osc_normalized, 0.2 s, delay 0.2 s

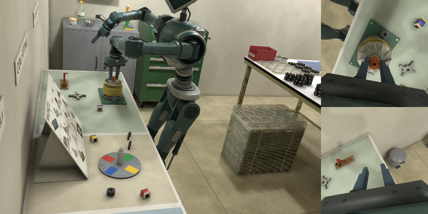R 479 -372 1085, 59 -15 -79, -24 -97 0, 33. L 389 0 979, 0 0 -100, 95 31 0, 29. Base. Camera 665 1734 1649, -29 -86 -42, -96 25 14

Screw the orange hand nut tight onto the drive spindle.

[0.000, 0.000, 0.000, 0.000, 0.000, 0.000, 0.39, 0.000, 0.000, 0.000, 0.000, -0.001, 0.027, 0.28, 0.000, 0.000, 0.000]
